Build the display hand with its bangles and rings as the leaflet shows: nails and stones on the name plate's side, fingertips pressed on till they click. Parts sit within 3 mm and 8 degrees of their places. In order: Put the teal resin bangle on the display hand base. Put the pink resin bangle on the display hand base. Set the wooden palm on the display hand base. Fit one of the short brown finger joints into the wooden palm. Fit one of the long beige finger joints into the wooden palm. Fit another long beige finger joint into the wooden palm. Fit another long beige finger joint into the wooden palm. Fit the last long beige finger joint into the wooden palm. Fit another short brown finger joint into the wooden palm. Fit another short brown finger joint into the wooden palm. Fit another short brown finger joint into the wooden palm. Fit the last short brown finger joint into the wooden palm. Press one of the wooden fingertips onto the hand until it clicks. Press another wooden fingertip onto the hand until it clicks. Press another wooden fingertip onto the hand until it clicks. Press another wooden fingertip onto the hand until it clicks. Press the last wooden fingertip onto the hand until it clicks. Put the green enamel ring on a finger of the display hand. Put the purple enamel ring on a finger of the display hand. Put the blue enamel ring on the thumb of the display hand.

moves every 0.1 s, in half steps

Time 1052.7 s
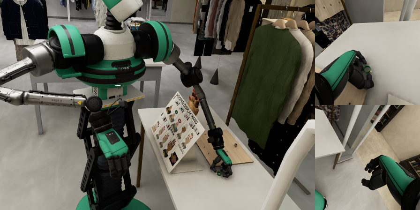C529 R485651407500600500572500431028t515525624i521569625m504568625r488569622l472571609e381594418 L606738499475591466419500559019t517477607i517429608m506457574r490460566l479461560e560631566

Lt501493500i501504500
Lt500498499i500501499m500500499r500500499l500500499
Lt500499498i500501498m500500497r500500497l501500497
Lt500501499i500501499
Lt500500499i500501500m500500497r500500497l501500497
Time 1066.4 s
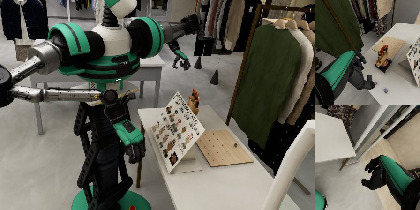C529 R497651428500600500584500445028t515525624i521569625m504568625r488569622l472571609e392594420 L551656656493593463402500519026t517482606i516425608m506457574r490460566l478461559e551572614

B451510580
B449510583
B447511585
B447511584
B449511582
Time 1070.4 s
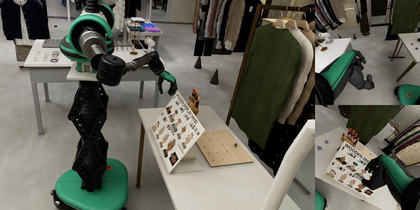C529 R528651558500600500596500528028t515525624i521569625m504568625r488569622l472571609e467594473 L402661742535585461420506440026t517482606i516425608m506457574r490460566l478461559e421572720

L612530470483508468500
L633530468487510463500
L657528468496508459500
L676520475510502457500
L686510482521494459500
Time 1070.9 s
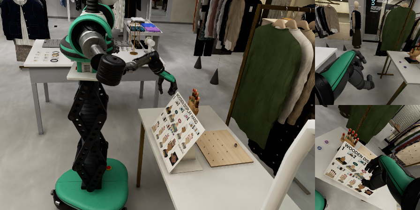C529 R528651558500600500596500528028t515525624i521569625m504568625r488569622l472571609e467594473 L438668733557567452421527444026t517482606i516425608m506457574r490460566l478461559e420572720

L685498491527488465500
L678488495530480473500e489492498
L668480495531474481500e486490497
L659472489530472491500e483488497
L648470479527476501500e486490497
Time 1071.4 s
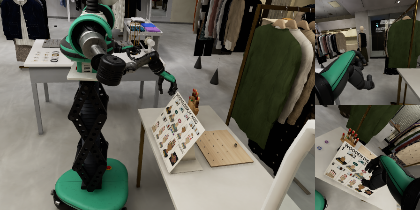C529 R528651558500600500596500528028t515525624i521569625m504568625r488569622l472571609e467594473 L483664731576561478439556444026t517482606i516425608m506457574r490460566l478461559e417571720

L637476467527486511500e480500499
L623494457528498524500e481516501
L608512453532512534500e485528503
L593526449533526538500e493540504
L583524444536538539500e501544504
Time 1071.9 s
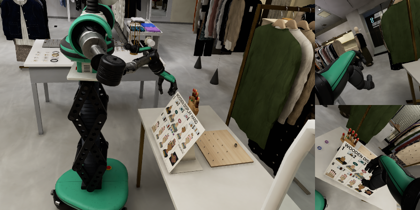C529 R528651558500600500596500528028t515525624i521569625m504568625r488569622l472571609e467594473 L513664721563577494427556461026t517482606i516425608m506457574r490460566l478461559e414576720

L579512434536548536500e503548505
L575498422537558530500
L568486415536564524500
L551486415532568522500
L530488417526570521500
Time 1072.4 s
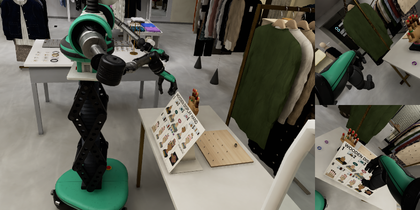C529 R528651558500600500596500528028t515525624i521569625m504568625r488569622l472571609e467594473 L529664702541591495411541519026t517482606i516425608m506457574r490460566l478461559e417586721

L503498426521568524500
Re502500499 L479510434516566528500e526518499
L461516447511564531500e526512499
L450514454510564532500e529508500
L441510463508562533500e528510498
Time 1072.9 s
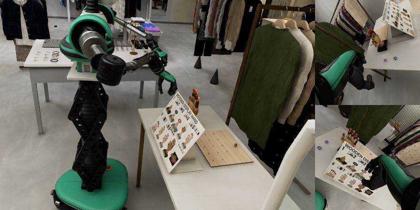C529 R528651558500600500596500528028t515525624i521569625m504568625r488569622l472571609e467594473 L523666687516598493430516570026t517482606i516425608m506457574r490460566l478461559e424591720

L440502473506558530500e523506499
L440496480505558528500e523502499
L443488488504556527500
L445484494504552527500
L448480502502548525500
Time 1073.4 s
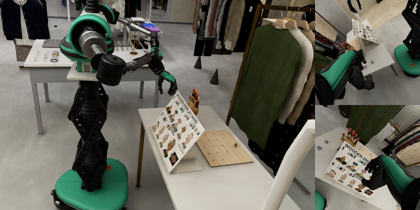C529 R528651558500600500596500528028t515525624i521569625m504568625r488569622l472571609e467594473 L507664683491600497470500595026t517482606i516425608m506457574r490460566l478461559e430592720

L451476507501546523500e525498498
L456474510500542522500e525492498
L461472510499538520500
L465474512498534518500
L470474513498530516500
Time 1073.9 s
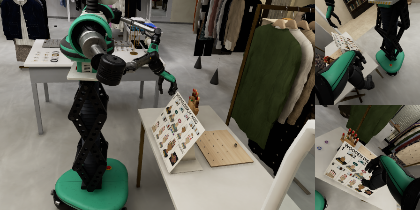C529 R528651558500600500596500528028t515525624i521569625m504568625r488569622l472571609e467594473 L496657685475597503506498600026t517482606i516425608m506457574r490460566l478461559e434591719

L475476512500526514500
L479480512501522512500
L482484510500518510500
L488486508500512507500e509494499
L493490504499508506500e509494499
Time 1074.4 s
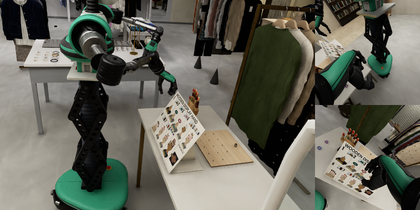C529 R528651558500600500596500528028t515525624i521569625m504568625r488569622l472571609e467594473 L491652689468594508524500597026t517482606i516425608m506457574r490460566l478461559e437590719

Le504494499
hold
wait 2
Rt500499500i500502500
Rt500491502i499511502m500493496r500495497l500499500
Rt500478502i497524502m501479478r501481485l503486495
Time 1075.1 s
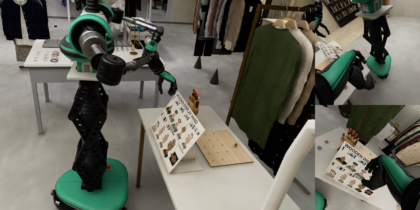C529 R528651558500600500596500528031t515523625i521572626m504566624r488567621l472571609e467594473 L491652689467594508525500597026t517482606i516425608m506457574r490460566l478461559e437590719

Rt500469499i495528499m502477462r502471464l507471479
Rt500472497i495524496m502487461r502479455l507471461
Ri497514496m501496473r501492463l504486461
Rr501500484l501497474
Rm500499495l500500491
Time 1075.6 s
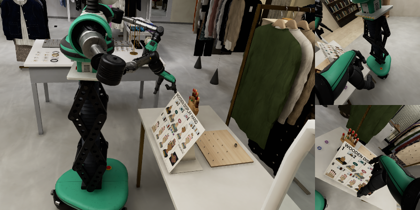C529 R528651558500600500596500528071t515489623i515605624m506544576r490540569l479539564e467594473 L491652689467594508525500597026t517482606i516425608m506457574r490460566l478461559e437590719

Rr500500498l500500498
Rr500501497l500500498
R501500502t500506502i500494502l500500497
R505502518503502501500t500511501i500486502
R510504544507506500500t500515500i500483497l500500499
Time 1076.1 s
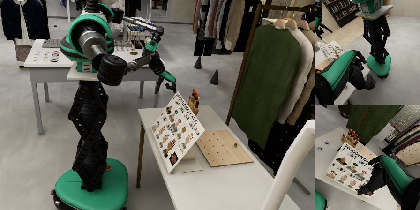C529 R529651560500600502596499528057t515496625i515595626m506543575r490540566l479539560e468594474 L491652689467594508525500597026t517482606i516425608m506457574r490460566l478461559e437590719

R519508574513510501500i500488494
R526512596516514502500t500508494i500490487
R530514608516516502500t500510488i501489486
R530514612517516500500t501511484i501489489
R529514611517516500500t501510488i501497495
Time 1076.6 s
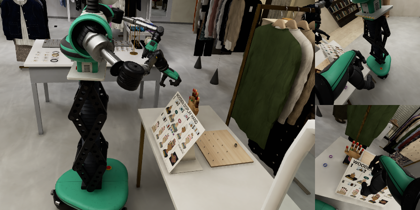C529 R536654585500599515599498515029t516514610i516575608m506543575r490540566l479539560e484605489 L491652689467594508525500597026t517482606i516425608m506457574r490460566l478461559e437590719

R529514611519516499500i500498499e552538588
R529512611519516499500i500498500e546532592
R529512611519516499500i500499500e538532595
R529512611517516500500t501505499i501495499m500500498r500500498l500501499e530532598
R529514611517516500500t500502500i500499500m500501500r499500500l500501500e521532599
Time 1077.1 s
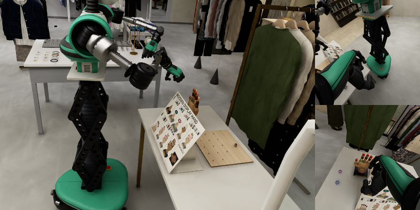C529 R544658614502595530600498501022t517521606i517572607m506543574r490540565l479539559e496613512 L491652689467594508525500597026t517482606i516425608m506457574r490460566l478461559e437590719

R529514611519516499500t500503499i500496499m500500499r500500499l500500499e515526601
R529514611519518499500t500499500i500502500m500500501r500500501l500500501e509520603
R528514609519518499500t500499500e503518604
R528514609519516499500i500502501e496514604
R526512599516514499500
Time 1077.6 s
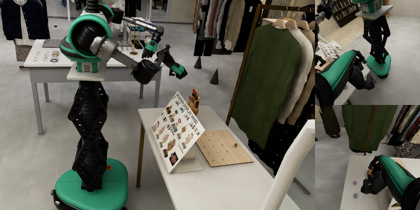C529 R552661642506590544599499487022t516521606i517573607m506544574r490540566l478539560e498619539 L491652689467594508525500597026t517482606i516425608m506457574r490460566l478461559e437590719

R522510582514512500500
R517508556512510499500
R512504535
R507500517503504498500 L499498498
R503500505
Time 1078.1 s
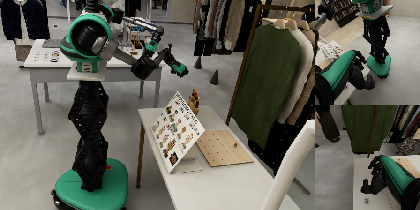C529 R555662653509587549598500481022t516521606i517573608m506544574r490540566l478539560e496619553 L491652689467594508525500597026t517482606i516425608m506457574r490460566l478461559e437590719

hold
hold
hold
L500502500
R500506500e494518502 L500508500e500512500
R500518500e486540505 L500518500e497528499
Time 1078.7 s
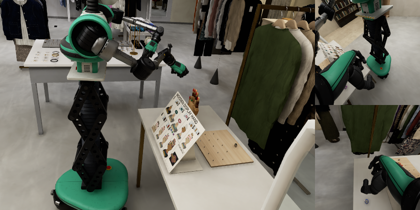C529 R555663653509587549598500481022t516521606i517573608m506544574r490540566l478539560e496620553 L491653689467594508525500597026t517482606i516425608m506457574r490460566l478461559e437590719

R500532500e480560506 L499530498e497544499
R500538500e480570506 L500538500e497552499
R500548500e480576506 L500546500e499558498
R500556500e480578509 L500556500e500564500
R500554500e483572507 L499554498e500560500
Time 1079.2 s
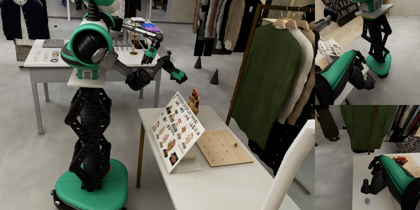C529 R555675653509587549598500481022t516521606i517573608m506544574r490540566l478539560e491637555 L491665689467594508525500597026t517482606i516425608m506457574r490460566l478461559e437603719

R500548500e487566506 L500548500e500554500
R500544500e492562506 L500542500e500552500
R500544500e492562506 L500544500e500552500
R500546500e492562506 L499546498e501552502
R500546500e492562506 L500546500e501552502
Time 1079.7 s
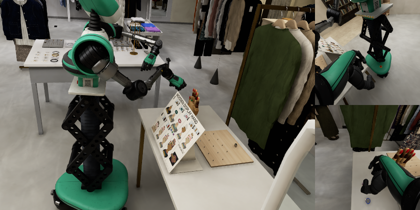C529 R555687653509587549598500481022t516521606i517573608m506544574r490540566l478539560e488653557 L491677689467594509525500597026t517482606i516425608m506457574r490460566l478461559e437617719

R500544500e493560504 L500544500e501550502
R498544501e493560504 L500544500e501550502
R498544501e492560506 L499546498499500503500e501550502
R500544500e493560507 L499542498e501548502
R500544500e495560506 L500542500500500500500e501546502
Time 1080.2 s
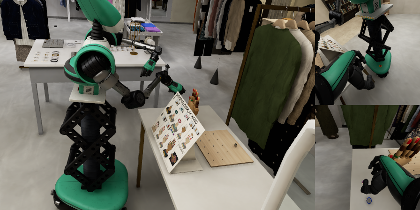C529 R555699653509587549598500481022t516521606i517573608m506544574r490540566l478539560e486668558 L491688689466594508525501597026t517482606i516425608m506457574r490460566l478461559e437630719

R500546500501500502500e493562507 L500546500e499548503
R500546500e493562507 L500546500e499548503
R500544500e493562507 L500544500e501548502
R500542500e493562507 L500542500e501546504
R500544500e490564510 L499546498e502548503
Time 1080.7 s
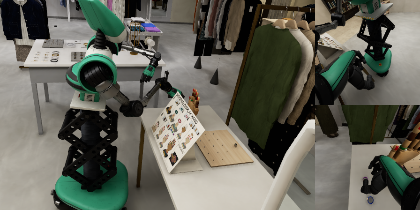C529 R555710653508586550598501481022t516521606i517573608m506544574r490540566l478539560e485684560 L491699689467594509525500597026t517482606i516425608m506457574r490460566l478461559e437641720

R500546500499500498500e488564511 L500544500e501546504
R500540500e486564512 L500540500e501544504
R500528500e488562515 L500530500e499540506
R500516500e486546515 L499520498e498530504
Re485524513 Le498514501
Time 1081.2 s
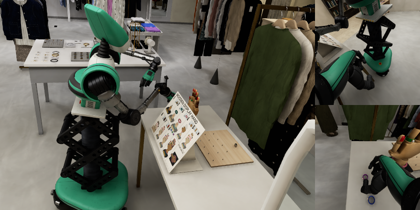C529 R555718653509587549598501481022t516521606i517573608m506544574r490540566l478539560e482699563 L491707689467594509525500597026t517482606i516425608m506457574r490460566l478461559e437652721

hold
hold
L499502498500500500500
R500504500500500500500
hold
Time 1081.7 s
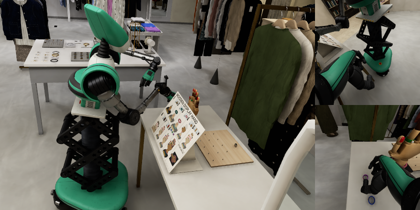C529 R555717653509587549598500481022t516521606i517573608m506544574r490540566l478539560e480700564 L491707689467594509525500597026t517482606i516425608m506457574r490460566l478461559e436652721

R503510501
R507526503e510496490
R513540505500498500500e522490485
R516546506e528486484
R516542506e525488488
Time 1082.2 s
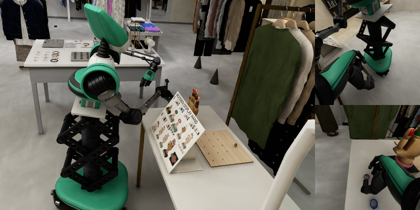C529 R558725655509587549598500482022t516521606i517573608m506544574r490540566l478539560e484698562 L491707689467594509525500597026t517482606i516425608m506457574r490460566l478461559e436652721

R511532505e519490492
R506518501e513494494
hold
R500502500
hold
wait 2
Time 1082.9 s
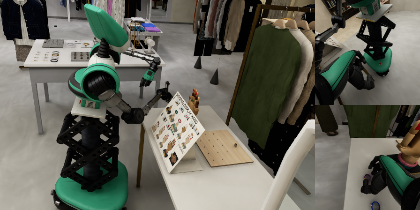C529 R559728655509587549598500482022t516521606i517573608m506544574r490540566l478539560e487696561 L491707689467594509525500597026t517482606i516425608m506457574r490460566l478461559e437652721

R503520498e507496496
R506540498500502500500e512492492
R506548498e516490492
R503540498500502500500e514490493
R501528497e513492494
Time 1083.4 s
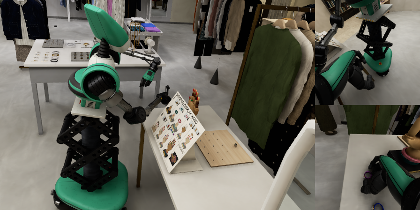C529 R560737655510587549598500481022t516521606i517573608m506544574r490540566l478539560e490695560 L491707689467594509525500597026t517482606i516425608m506457574r490460566l478461559e437652721

R499516498e509494496
Re506496498
R500508500
Ri499500500
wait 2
R497504499t500500501
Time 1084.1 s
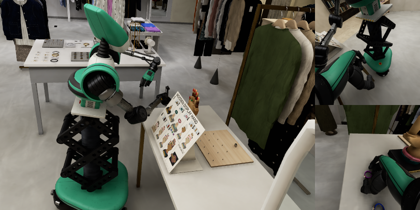C529 R560738655510586549598500481022t517521606i517573607m506544574r490540566l478539560e491693559 L491707689467594509525500597026t517482606i516425608m506457574r490460566l478461559e437652721

R496500498e505498494
Ri499501501e508496494
R497500499
hold
Rt499500500
hold
Rt501506499i501495500
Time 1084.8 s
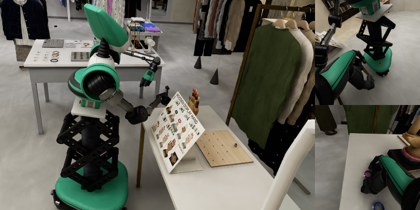C529 R560737655510587549598500481022t517521607i516573608m506544574r490540566l478539560e492693559 L491707689467594509525500597026t517482606i516425608m506457574r490460566l478461559e437652721

Rt501511499i501489500
Rt500502499i500498499l501500499
R500500500t500502499i500498499m500500497r500500497l501500498 L500500500
Rt500501499l501500497
Rt500501500i500499500m500500497r500500497
